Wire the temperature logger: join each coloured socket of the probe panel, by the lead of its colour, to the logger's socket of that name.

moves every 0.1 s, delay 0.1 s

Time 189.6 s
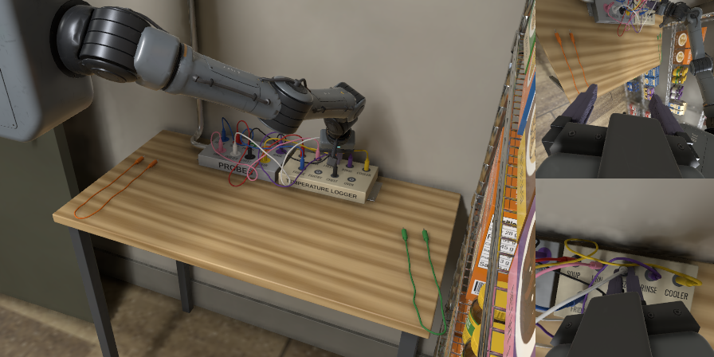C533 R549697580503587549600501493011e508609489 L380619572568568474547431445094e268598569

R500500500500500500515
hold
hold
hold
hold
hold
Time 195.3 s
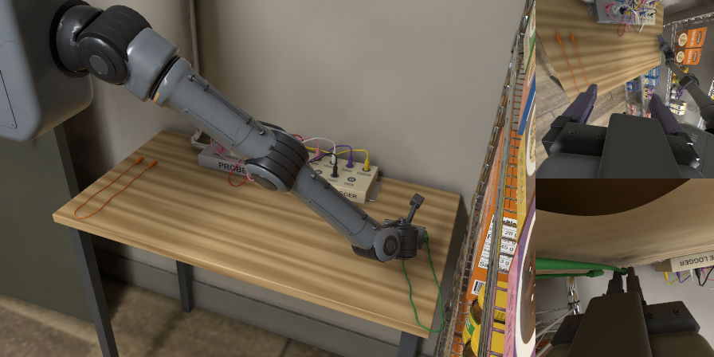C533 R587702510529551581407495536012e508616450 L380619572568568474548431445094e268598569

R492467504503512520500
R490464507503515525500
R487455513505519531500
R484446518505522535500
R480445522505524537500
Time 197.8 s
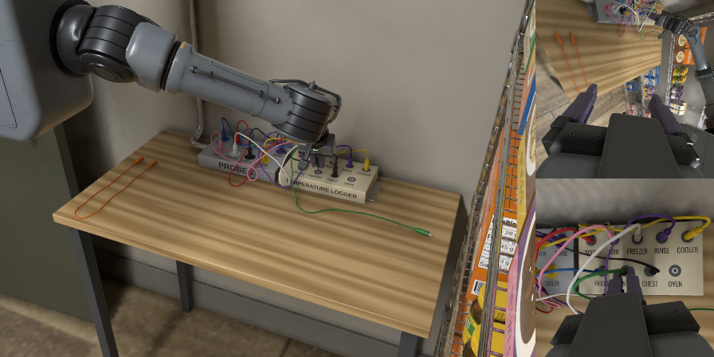C533 R537692568513587548597500474012e516603466 L380619572568568474548431445094e268598569

hold
hold
R500501500
R500502500
R499504500
R499505500
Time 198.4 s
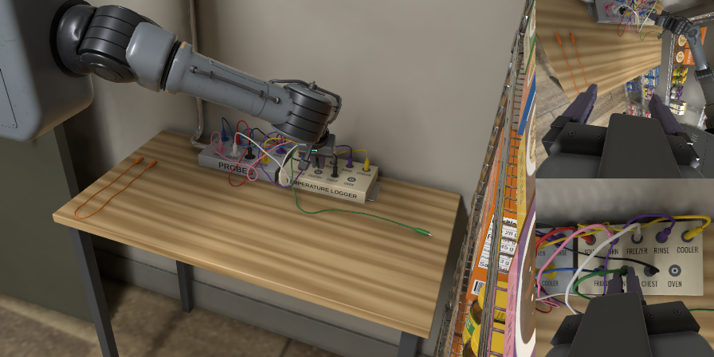C533 R537693568513587548597500474012e516603466 L380619572568568474547431445094e268598568

R500506500
R500505499499500501500
R499504499
hold
hold
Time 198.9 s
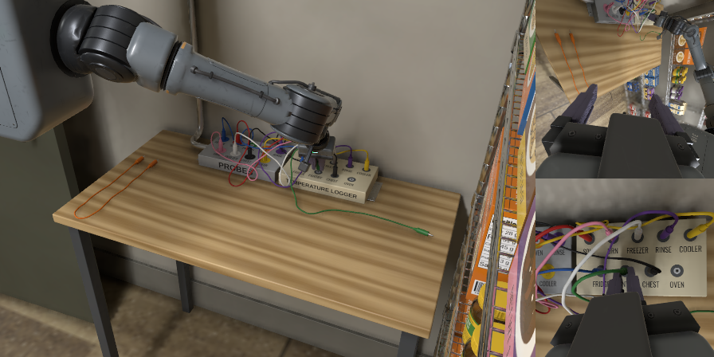C533 R537694568512587548597500474012e515604467 L380619572568568474547431445094e268598568

R499508497499500500500
R498512496498500500500
R498514495
R498515494497500501500
R497517493496500501500
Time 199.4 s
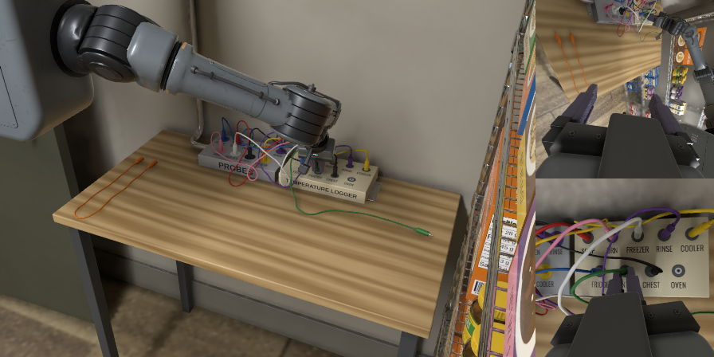C533 R537696568512587548597501474012e515605467 L380619572568568474547431445094e268598568

R497518492
R497515492
hold
R498511494497500500500
R498507496498500500500
R499504498
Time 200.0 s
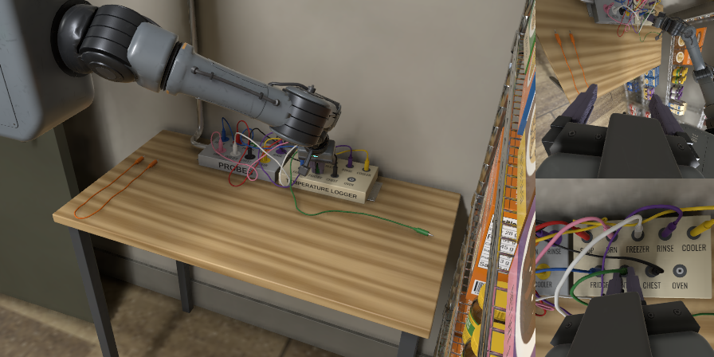C533 R537697568513587548597500474012e515605467 L380619573568568474547431445094e268598568

R499502499499500500500
hold
hold
R499501499499500500514
hold
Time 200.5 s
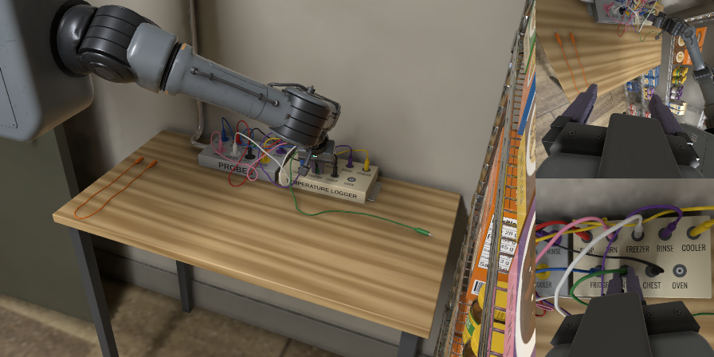C533 R537697568513587548597500474012e515605467 L380619572568568474547431445094e268598569

hold
hold
hold
R501500501
R501498500
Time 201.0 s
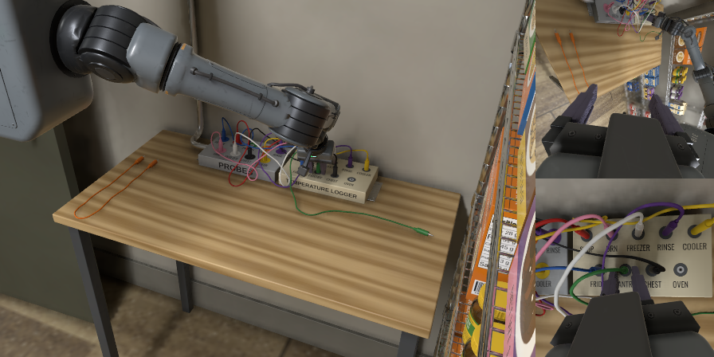C533 R536697568513587547597500474026e515605467 L380619572568568474547431445094e268598569

R499489494
R497478488
R496468482
R494460477500499500500
R494452473500497497500
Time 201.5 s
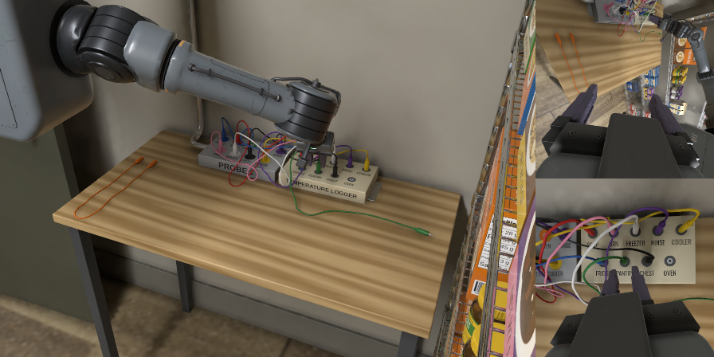C533 R534683560513587548597499475026e518596457 L380619572568568474547431445094e268598568

R497448469500495492500
R509453464498490482500
R523463458495485472504
R538479457490483467500
R549493459485484466513
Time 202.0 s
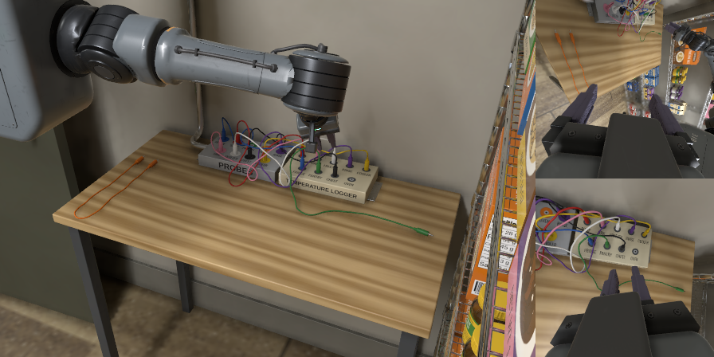C533 R543662539537581546592460497026e518574438 L380619572568568474547431445094e268598568

R555502461479485467500
R556506462473487468509
R553516466468489471500
R549526472464490475508
R543535479461492480500
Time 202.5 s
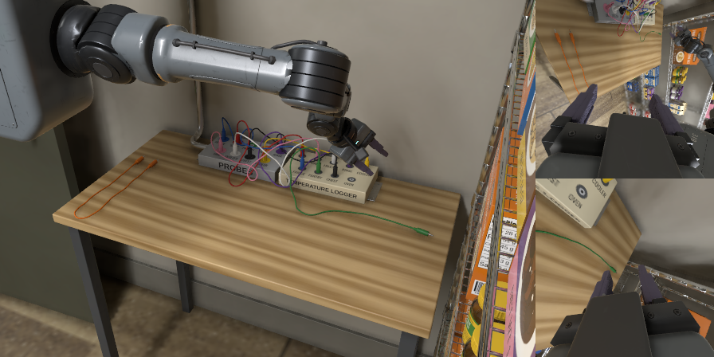C533 R573668520571568520553430549056e519579439 L380619572568568474548431445094e268598569

R539540483458494484508e501548539
R535542487457496490500
R533540491457498495500
R528537492461499499500
R523531494468500502500
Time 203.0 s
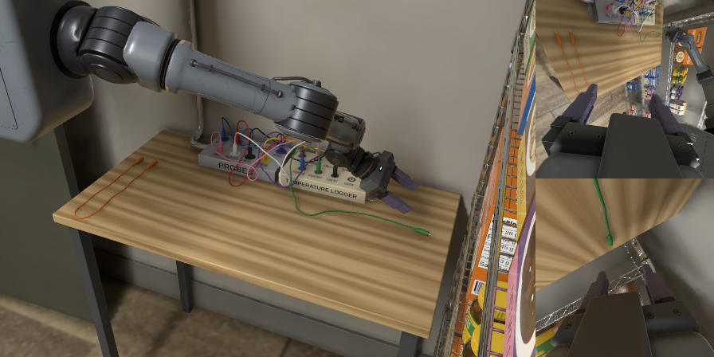C533 R592689513581554477539480590064e516603466 L380619572568568474548431445094e268598569

R518524495479500502500e483525545
R513519497490500502500e485519529
R508512497496500501500
hold
hold
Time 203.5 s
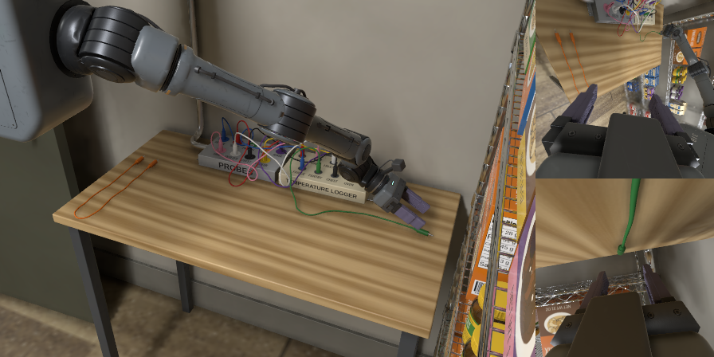C533 R599697510580550466539501592064e510612480 L380619572568568474548431445094e268598569

hold
R502508499501500500465
R504516498
R502520499
R500519501
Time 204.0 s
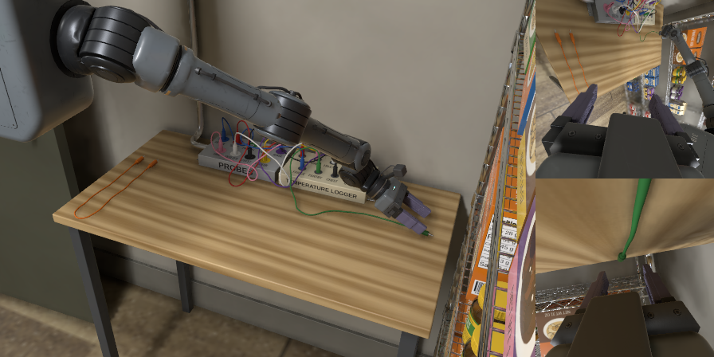C533 R600703510580550466539500592064e506616485 L380619572568568474548431445094e268598569

R500513501
R500507500
R500503499
hold
hold
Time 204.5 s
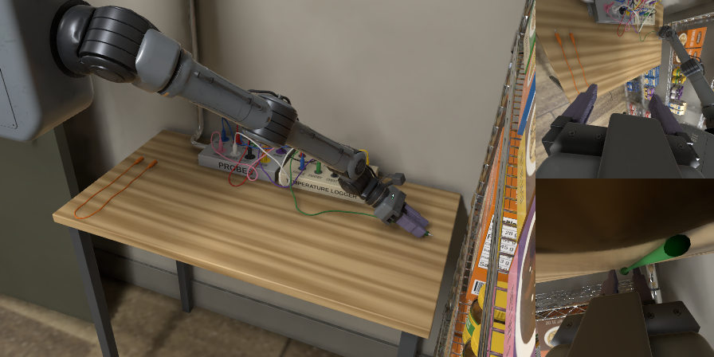C533 R600707510580550466539500592029e501619490 L380619572568568474547431445094e268598569

R500500500500500500471
hold
hold
hold
hold
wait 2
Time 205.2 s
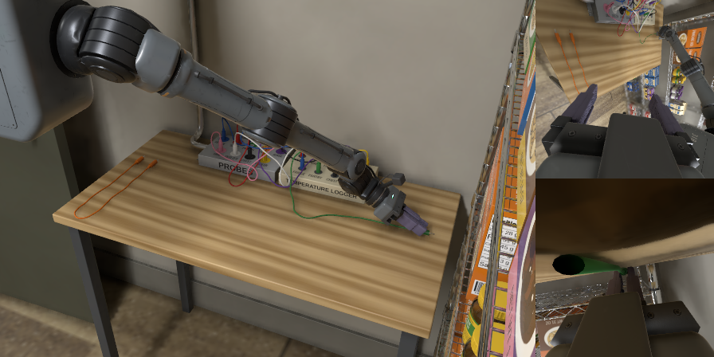C533 R600707510580550466539500592012e501619490 L380619572568568474547431445094e268598569

hold
R497490503502500500500
R494479506504500499500
R493469506509499498500e530470460
R489466508514498498500
R485461510517498499500
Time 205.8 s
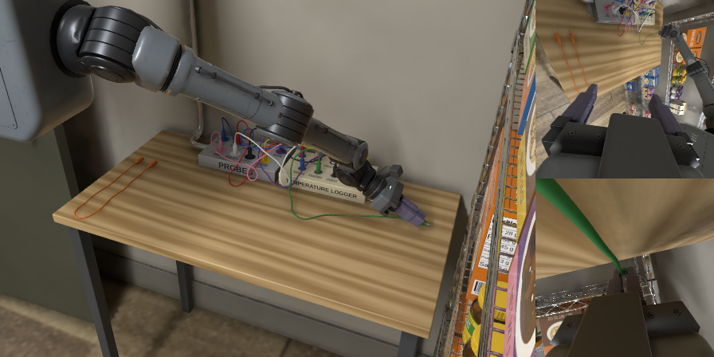C533 R597697513581552473538489592012e513607473 L380619572568568474547431445094e268598569

R480453515521498500500
R476447519524498501500
R473446522525499502500
R468451526525499504500
R463459532525499506500
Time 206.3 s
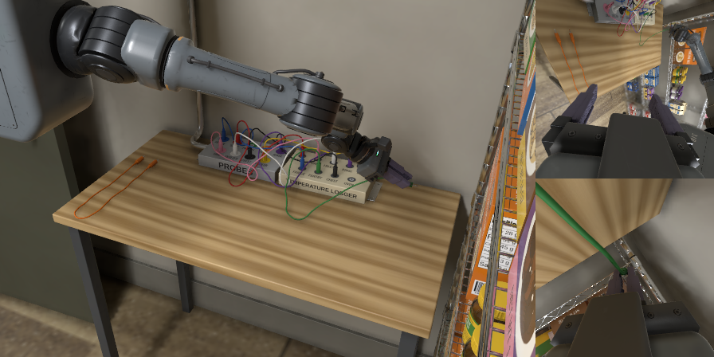C533 R584671522581559499535453581012e519590451 L380619572568568474547431445094e268598569

R458468536524499508500
R454478540524500510500
R451487542523501512500
R449493543521501513500
R449496544520501515500e500508513
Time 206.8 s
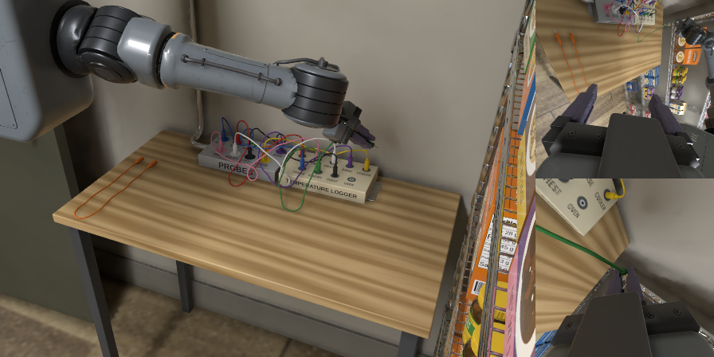C533 R559658543570567527546430554012e519588450 L380619572568568474547431445094e268598569

R450498544519502517500
R451497544517502518500
R450497543514502518500
R451497544512503519500
R451498545511504520500
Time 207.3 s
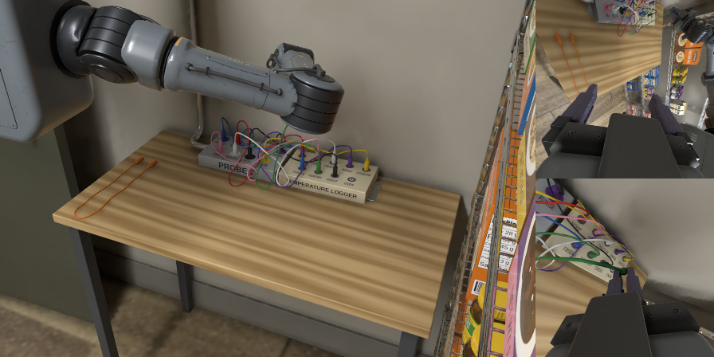C533 R531656567548574547571436530012e518597462 L380619572568568474548431445094e268598569

R452498545509505520500
R452498544507505520500e489518540
R453498544505505520500
R453500544503505519500
R455508542502505519500
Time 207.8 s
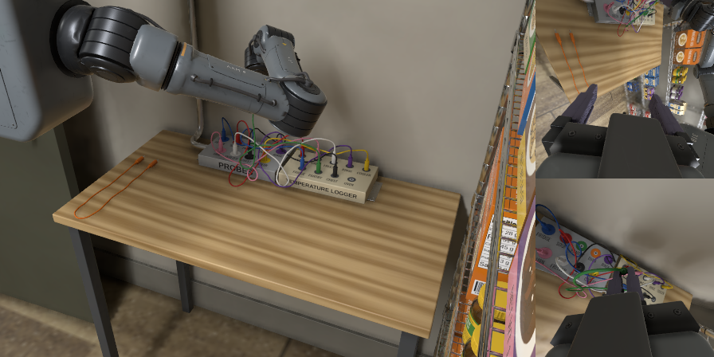C533 R505655591523581554592464514012e511608485 L380619572568568474548431445094e268598569

R459521539500506519500
R469536531498506518500
R481550520497506516500
R492556509498505512500
R498552502499503506500
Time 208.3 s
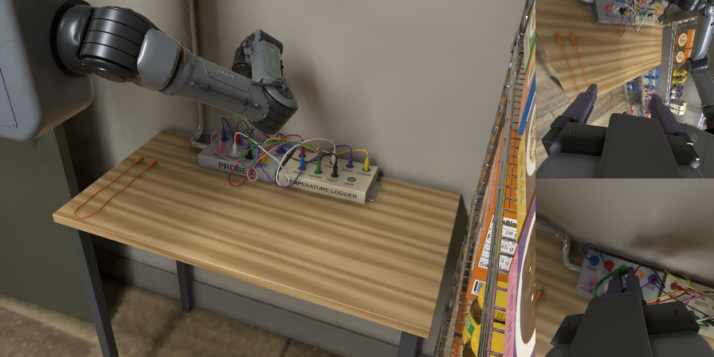C533 R488674608501586550600497504012e498617499 L380619572568568474548431445094e268598569

R501542500
R502531499
R501520499
hold
R501502499
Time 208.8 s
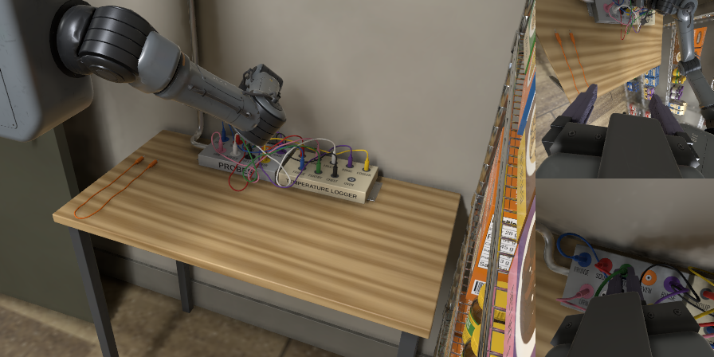C533 R488691608499587550600500502012e495622498 L380619572568568474547431445094e268598569

hold
hold
R500500500
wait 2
R500502500
R499504500
R499505500
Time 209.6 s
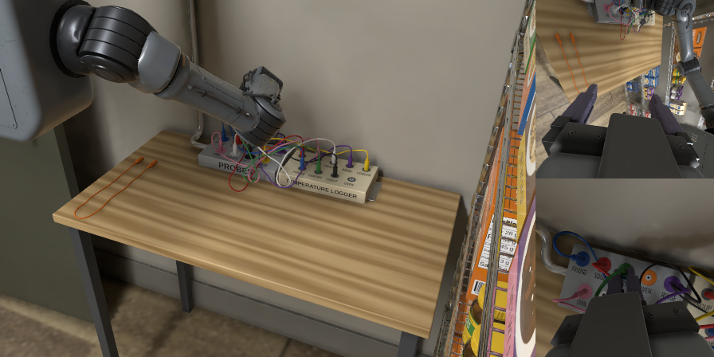C533 R488692608499587550600500502012e495622498 L380619572568568474547431445094e268598569

R500505499
R500506499e502498501
R500505499e501498502
R500503499499500500500e499500502
R500503499
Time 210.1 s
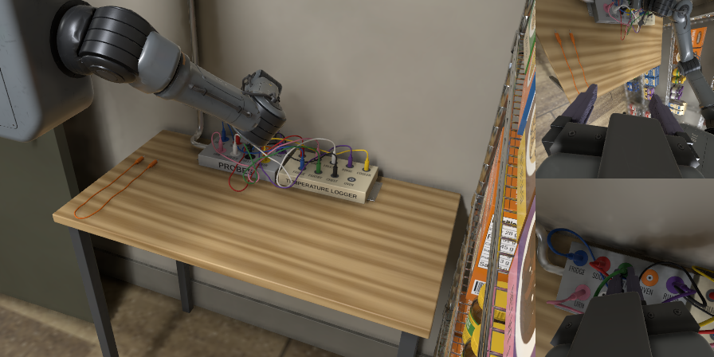C533 R488694608499586550600500502012e495622499 L380619572568568474547431445094e268598569

hold
hold
R500507498499500500500
R500512496498500500500
R500514495
R500515494497500500500
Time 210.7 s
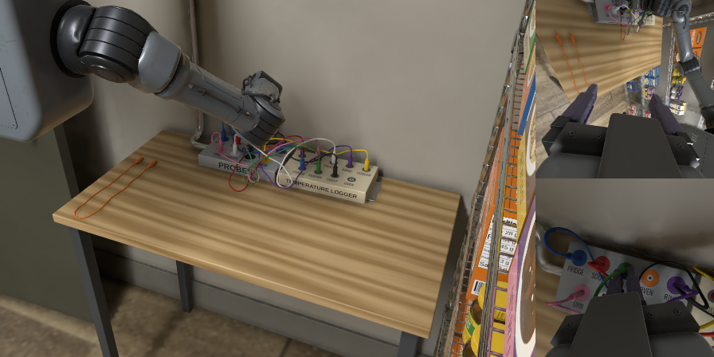C533 R488695608499587550600500502012e495622499 L380619572568568474547431445094e268598569

R500517493
R499517492496500500500
R499515492
R499514492
R499511494497501499500
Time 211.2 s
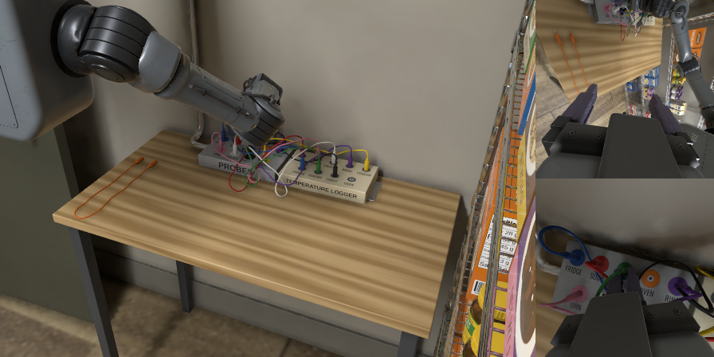C533 R488697608498587550600501502012e494622499 L380619573568568474547431445094e268598569

R499507496498501499500
R499504498499500500500
R500501499
R500501500499500500500
hold
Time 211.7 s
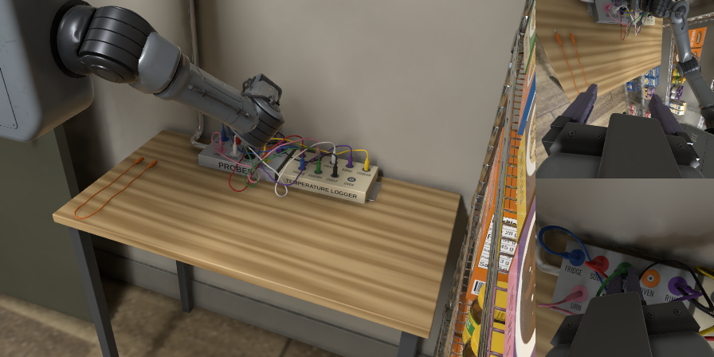C533 R488697608499587550600500502012e494623499 L380619572568568474548431445094e268598569

hold
R500501499500500500514
hold
hold
hold
R499500501
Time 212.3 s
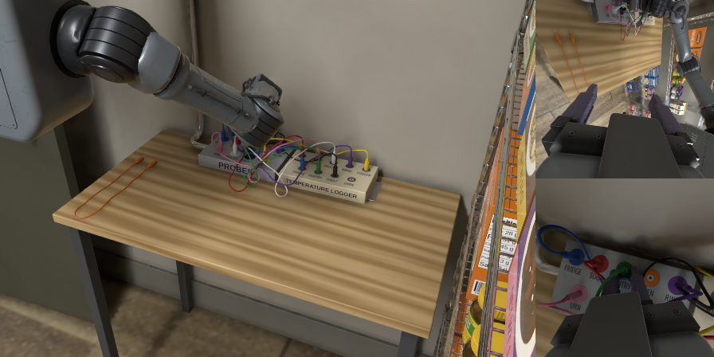C533 R488697608499587550600500502026e494623499 L380619572568568474547431445094e268598569

hold
R500494497
R500483491
R501472484
R501463478
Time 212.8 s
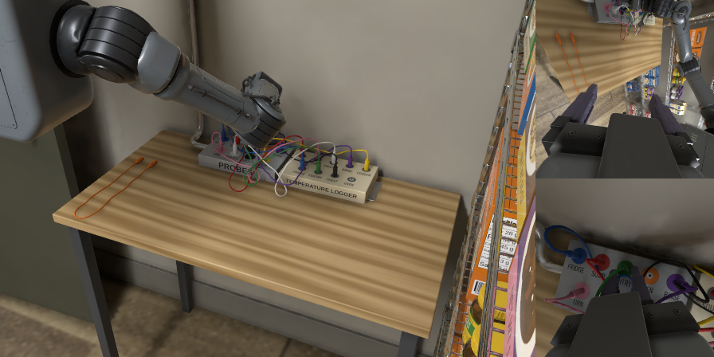C533 R488692605499587550600500502026e498621495 L380619572568568474547431445094e268598569

R501455473500497498500
R500449471502492495500e524481475
R493451471504484488500
R481458473505473479500
R465471479506466472503
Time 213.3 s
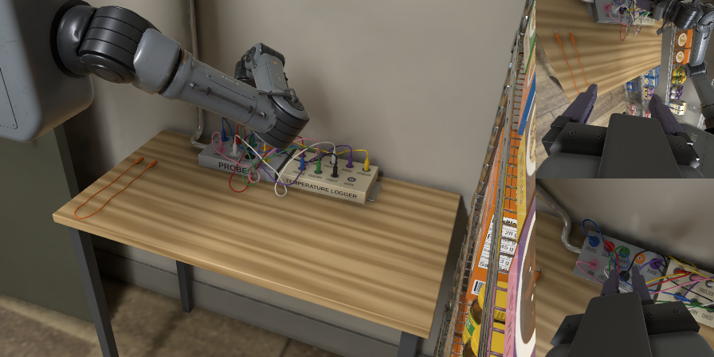C533 R486667590502584554597485519026e509613481 L380619572568568474547431445094e268598569

R453486487506465469500
R445497493504467468510
R443500496503468467500
R443501497503469466507
R442503497502470465500e486503531
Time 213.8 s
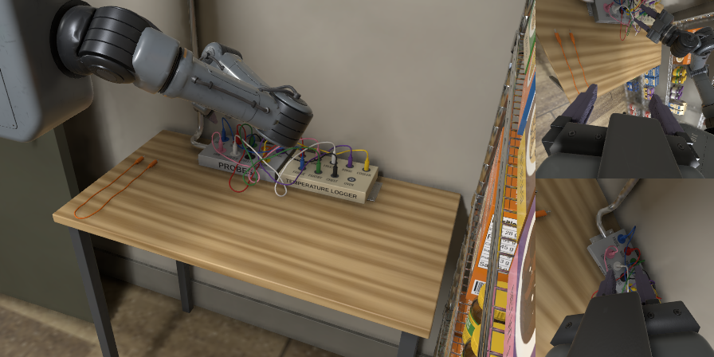C533 R459661585512575566543437564042e506615486 L380619572568568474548431445094e268598569

R444509500500472465507e485497541
R450517505499475465500e482489550
R456527507497476464507e475479563
R462536510495476462500
R466541514494477461507
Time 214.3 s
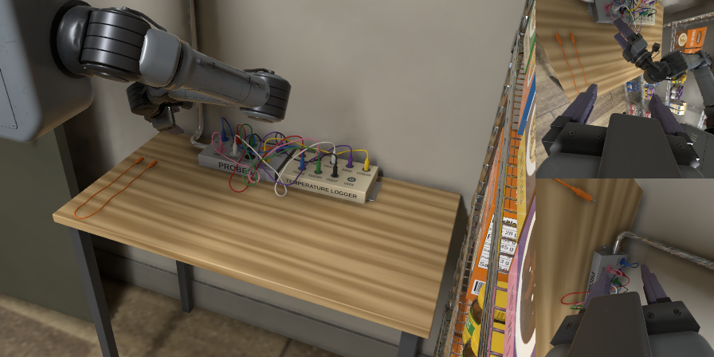C533 R431670586525563573462437567057e492608516 L380619572568568474548431445094e268598569

R466545514493478460500
R467544512492480462500
R470539511491484466500
R476532509493489474500
R483525506496494486500
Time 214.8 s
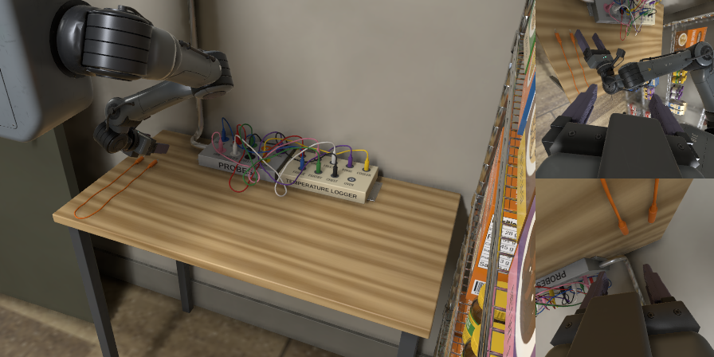C533 R414692594538551577413491548064e458613534 L380619572568568474548431445094e268598569

R490517504498497495500
R496508502
R499502500
hold
hold
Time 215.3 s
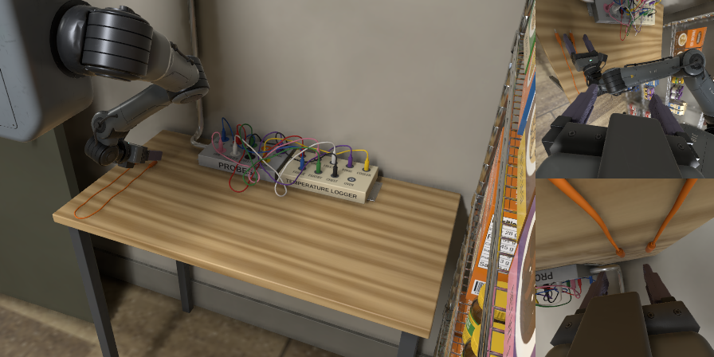C533 R410699596539550578411500545064e452614534 L380619572568568474547431445094e268598569

R501507502500499501460
R503514503500497501500
R502516502
R501515500
R499512500
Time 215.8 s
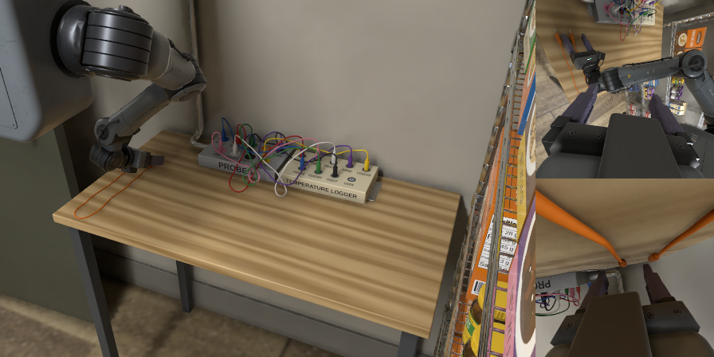C533 R411705596536550579409499542050e449614535 L380619572568568474548431445094e268598569

R500508500
hold
hold
R500501500500500500476
hold
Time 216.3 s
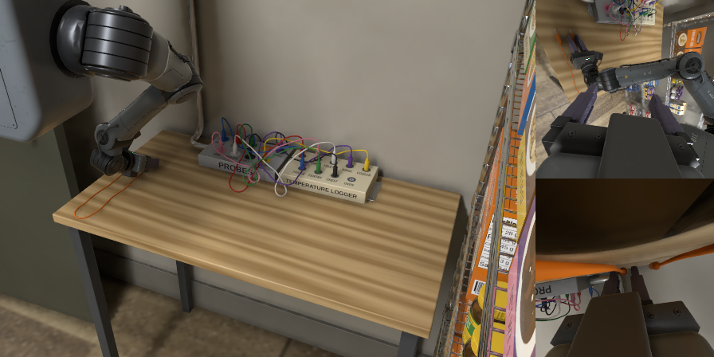C533 R411707596537550579409500542012e448614535 L380619572568568474547431445094e268598569

hold
hold
hold
hold
R502488500500502503500
R505475500502504508500
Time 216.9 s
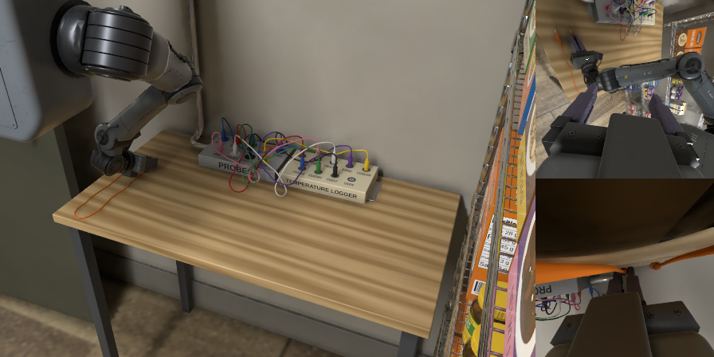C533 R411706596537550578410499543011e449614535 L380619572568568474547431445094e268598569

R511463502504510518500
R514455502506515526500
R517447502508520532500
R520443503508523535500
R526445503508524535500
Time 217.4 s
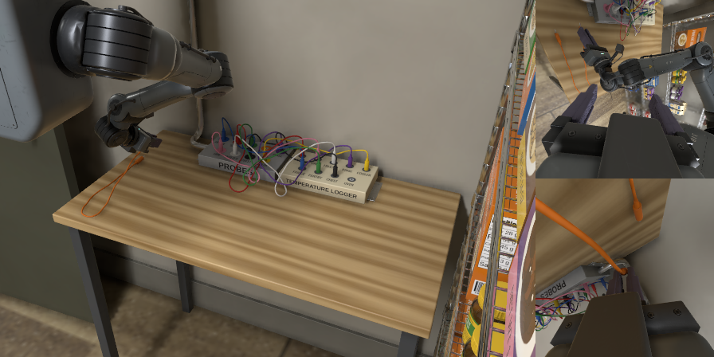C533 R418682597533558574434458562011e476613526 L380619572568568474547431445094e268598569

R531451503507523533500
R537460504506523530500
R542470504506523528500
R545478504505523527500
R551485504505525528500
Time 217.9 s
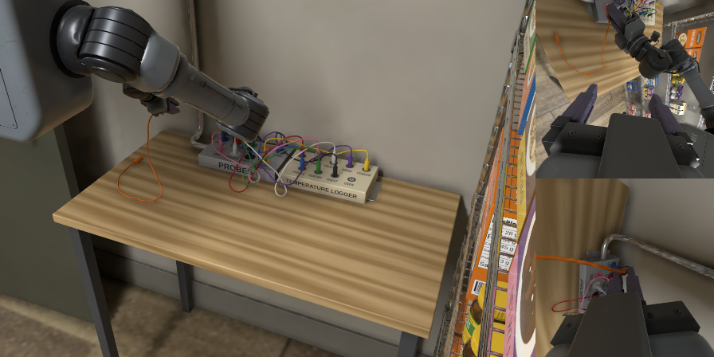C533 R437660599526568568499429571011e486630499 L380619572568568474547431445094e268598569

R554492503504527528500e478533466
R558495504504528528500e466530478
R561497504503529528500e454528490
R564500503503532529500
R564503503502533529500
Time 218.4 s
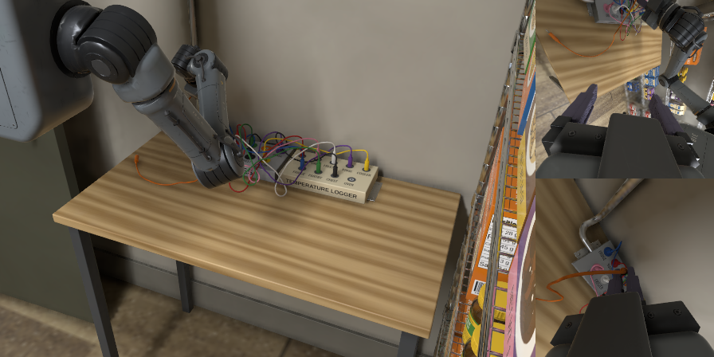C533 R469656601521577561568444548012e465646490 L380619572568568474548431445094e268598569

R561513503501534528500
R555525503501536527500
R542541502500537526500
R527554502500536525500
R512555502500525516500
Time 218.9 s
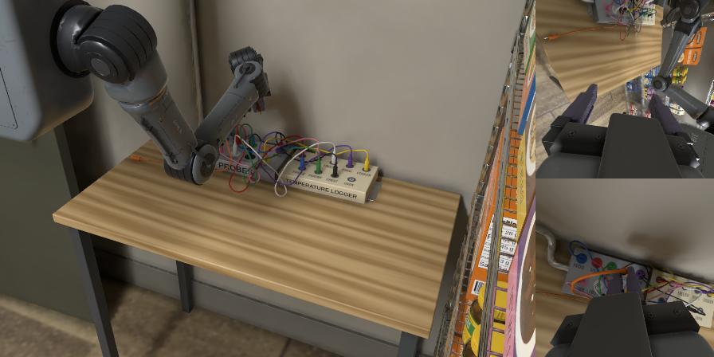C533 R497670603514585550599490488012e458646496 L380619572568568474547431445094e268598569

R503549501500511506500
R500538500
R500527500
R499515500
hold
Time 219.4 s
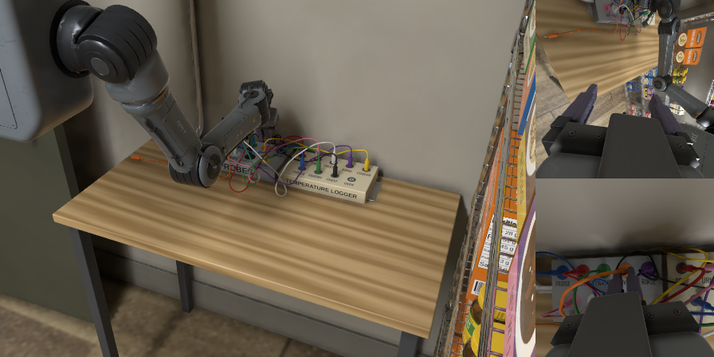C533 R499691603514587548596500472012e461646493 L380619572568568474547431445094e268598569

hold
hold
R500501501
R500503501
R500504501
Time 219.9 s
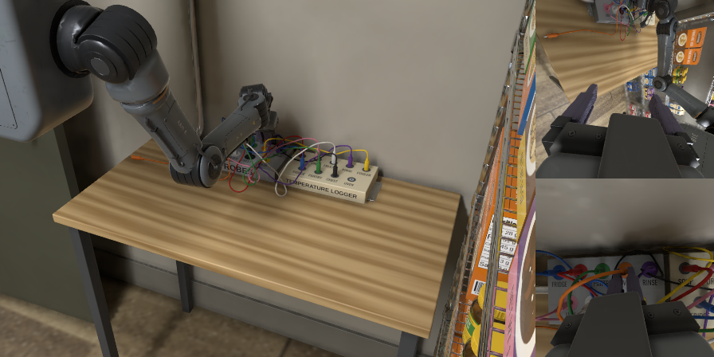C533 R499692603514587548596500472012e461646493 L380619572568568474547431445094e268598569

R499505500
R499505499
R500505499499500501500
R500504499
hold
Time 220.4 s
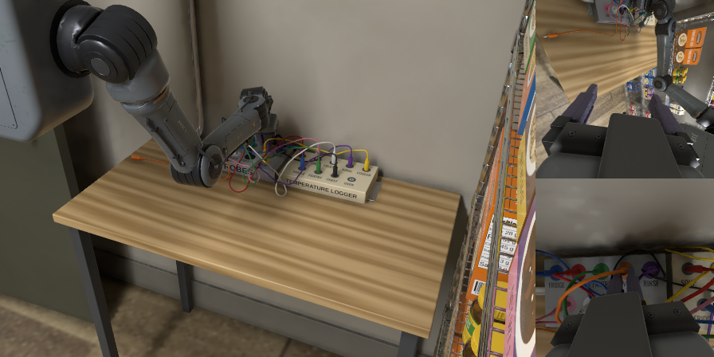C533 R499694603513587547596501472012e461646493 L380619572568568474547431445094e268598569

hold
R499507497499500500500
R498512496498500500500
R498514495
R498515494497500501500
R498516493
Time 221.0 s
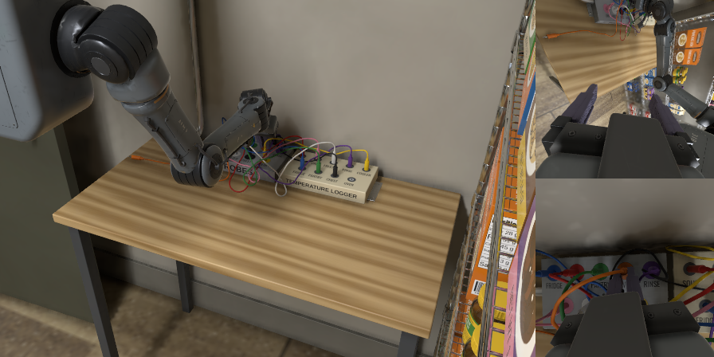C533 R499696603514587548596500472012e461646492 L380619573568568474547431445094e268598569

R497515492496500501500
hold
hold
R498511494497500501500
R498507496498500501500
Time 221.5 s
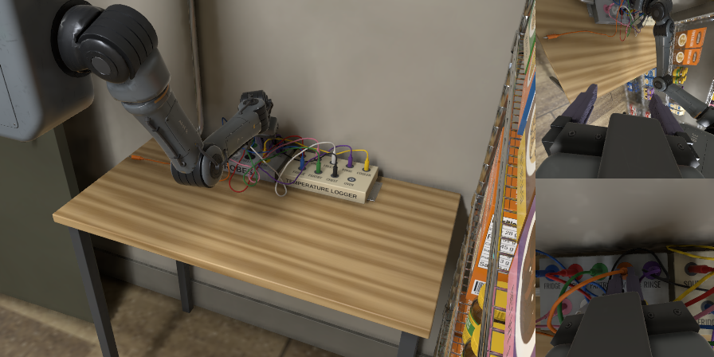C533 R499697603514587548596500472012e461646492 L380619573568568474547431445094e268598569

R499504498
R499502499499500500500
hold
R500501499
hold
hold
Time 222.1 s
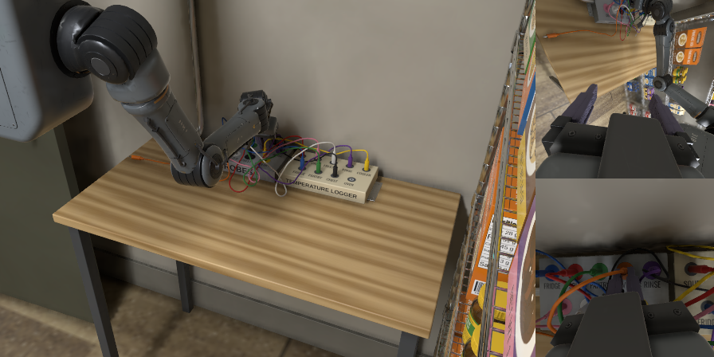C533 R499697603514587548596500472012e462646493 L380619572568568474547431445094e268598569

R499501499500501500515
hold
hold
hold
hold
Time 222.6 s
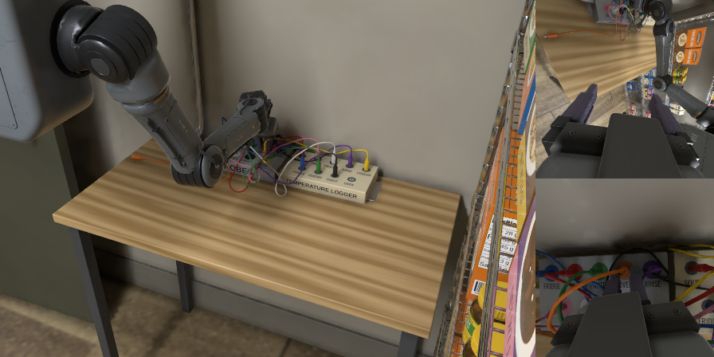C533 R498697603514587547596500472026e462646492 L380619572568568474547431445094e268598569

hold
Re506498500
Re516495498
R502500500e523493497
Re525491498
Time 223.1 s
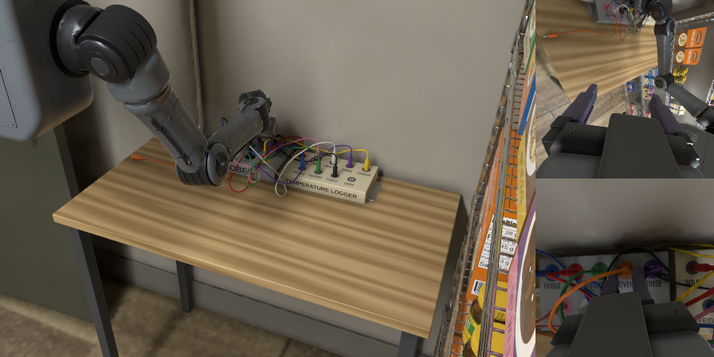C533 R499697603514587547596500471026e467644491 L380619572568568474547431445094e268598569

Re525490499
Re524488500
Re524487501
Re524485501
R500500500e523484502
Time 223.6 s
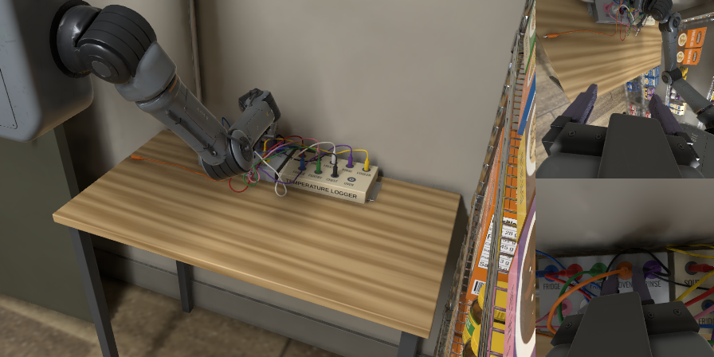C533 R499697603514587547596500471027e481638491 L380619572568568474547431445094e268598569

Re522483503
Re521483504
R500497498e519484502
R498488493e514491495
R496477487
